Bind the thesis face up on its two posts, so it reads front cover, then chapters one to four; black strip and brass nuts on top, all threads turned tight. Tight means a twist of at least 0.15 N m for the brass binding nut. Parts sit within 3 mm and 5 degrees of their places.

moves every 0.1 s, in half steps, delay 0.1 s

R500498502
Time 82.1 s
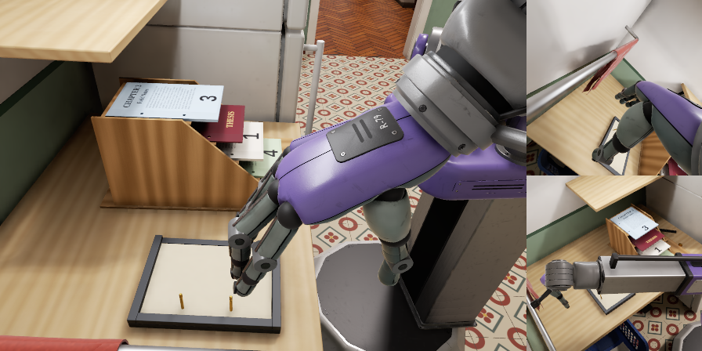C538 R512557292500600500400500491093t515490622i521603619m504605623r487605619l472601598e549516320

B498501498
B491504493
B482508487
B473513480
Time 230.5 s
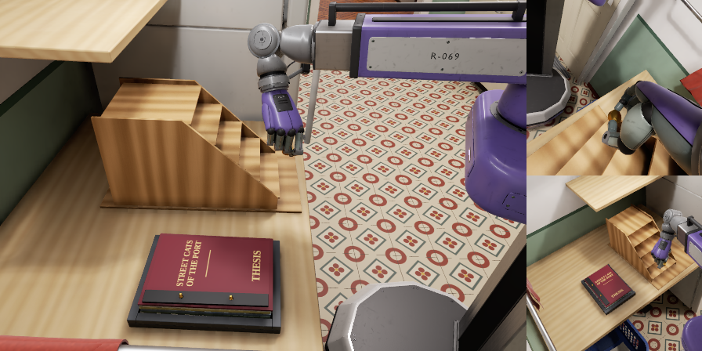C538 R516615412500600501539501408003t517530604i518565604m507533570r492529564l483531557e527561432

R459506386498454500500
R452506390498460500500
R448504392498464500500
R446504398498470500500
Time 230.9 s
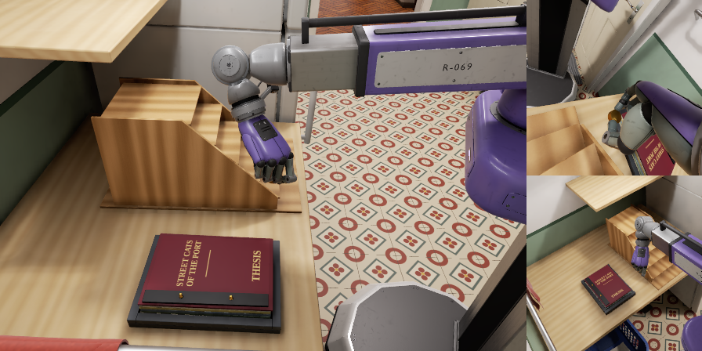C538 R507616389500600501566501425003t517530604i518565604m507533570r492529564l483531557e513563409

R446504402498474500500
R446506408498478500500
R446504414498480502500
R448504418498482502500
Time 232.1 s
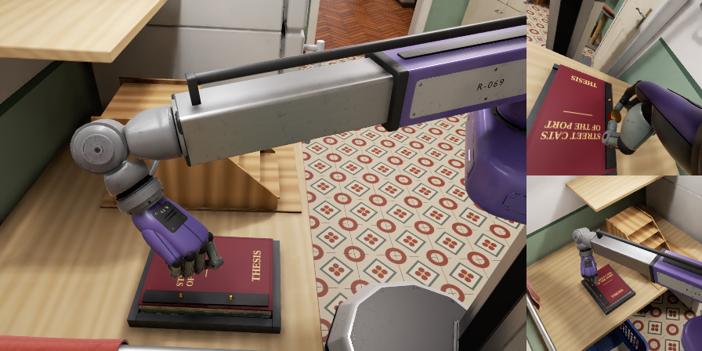C538 R475621340500600500589500455003t517530604i518565604m507533570r492529564l483531557e474567358

R484520476500496502500
R498512494498498502500
R502504500
hold
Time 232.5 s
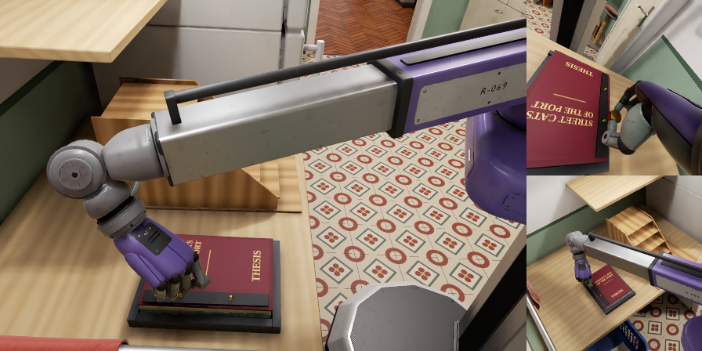C538 R472624335500600500591500458003t517530604i518565604m507533570r492529564l483531557e469570351

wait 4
R502496502
hold
hold
hold
R502508502
R502518502
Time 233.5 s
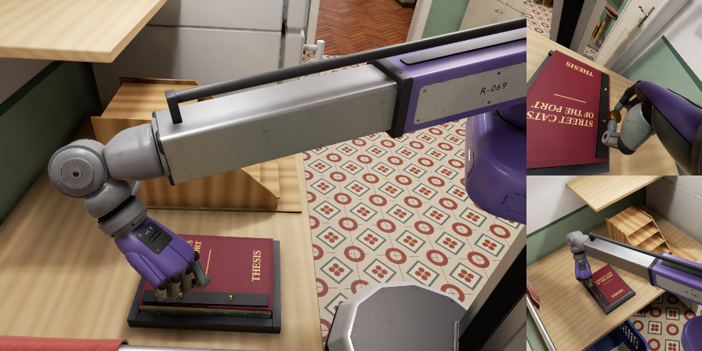C538 R472624335500600500591500458003t517530604i518565604m507533570r492529564l483531557e469570351

R504524502
R504522502
R504518502
R502514502
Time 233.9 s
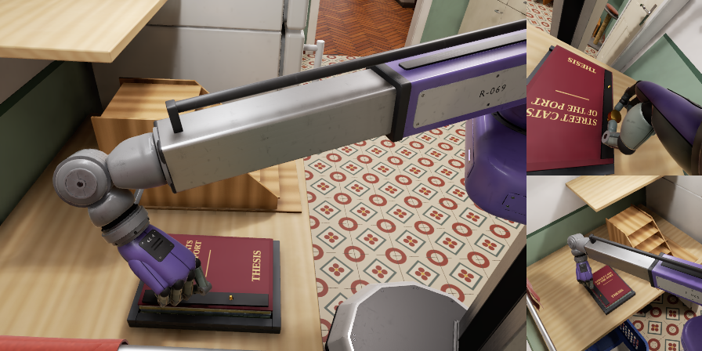C538 R472629335500600500591500458003t517530604i518565604m507533570r492529564l483531557e469574351

R502510502
R502510502500502500500
R502506502500512500500
R500500502500526500500
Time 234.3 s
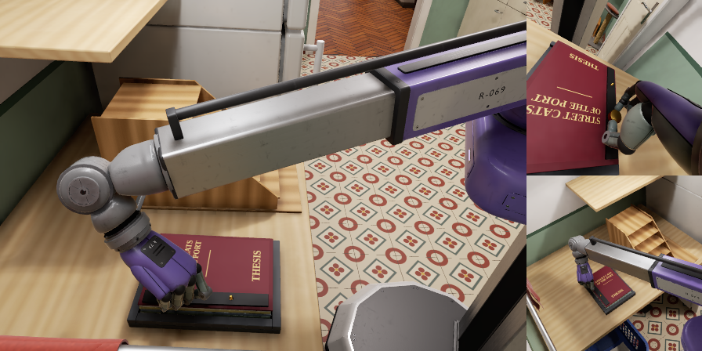C538 R472632335500600500591500458003t517530604i518565604m507533570r492529564l483531557e469577351

R502498502500542500500
R500498502500554502500
R500498502500562502500
R500498502498564500500
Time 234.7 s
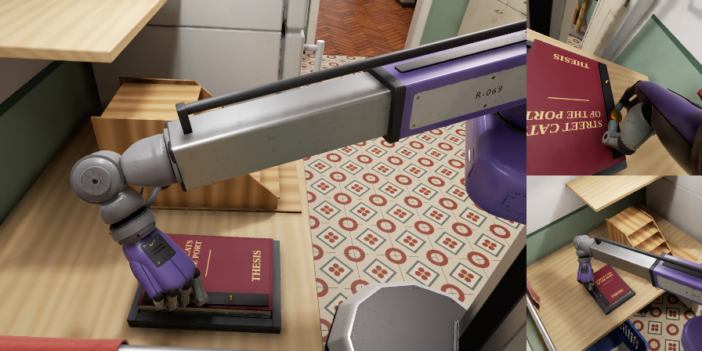C538 R472632335500600501577500436003t517531604i518565604m507533570r492529564l483531557e472577357

R502498502498562500500
R500498502498562500500
R500498502500562502500
R500498502500562502500
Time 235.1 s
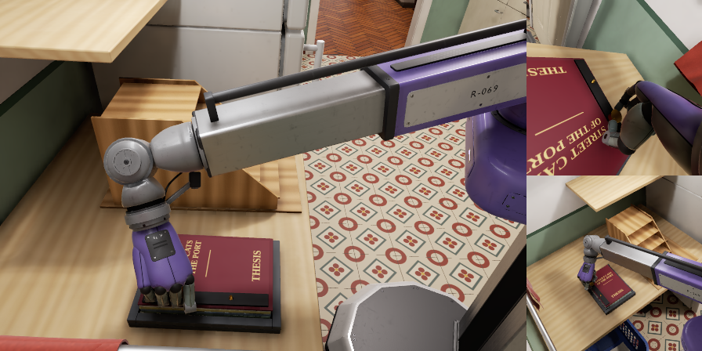C538 R472632335501600500542500409003t517531604i518565604m507533570r492529564l483531557e480577365

R502498502500562502500
R502498502498562500500
R502498502498562500500
R500498502500562502500
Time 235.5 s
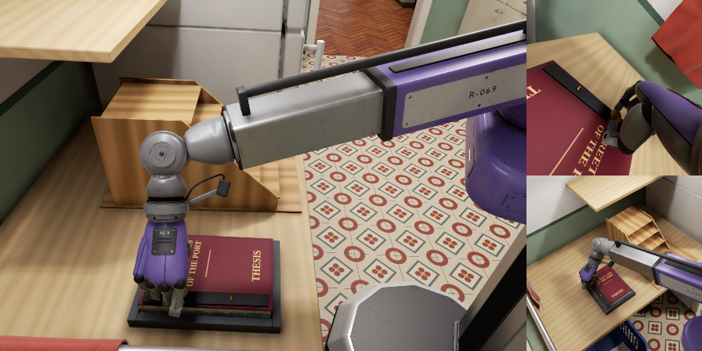C538 R472632336500600500500500400003t517531604i518565604m507533570r492529564l483531557e492577369

R502498502500562502500
R502498502500562502500
R502498502500560502500
R500498502500562502500
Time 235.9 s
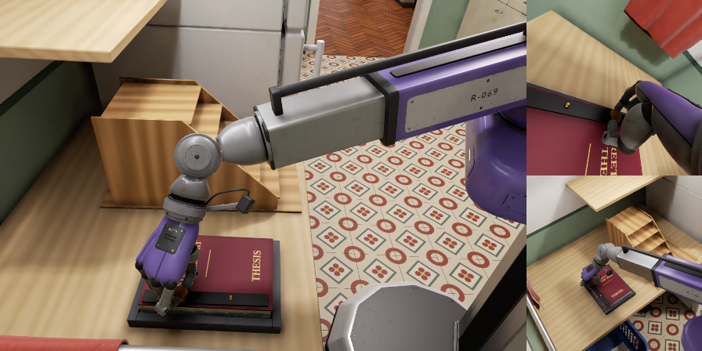C538 R472632336500600500458500409003t517530604i518565604m507533570r492529564l483531557e504576369

R500498502500562500500
R502498502500562500500
R502500502500562502500
R502500502500562502500
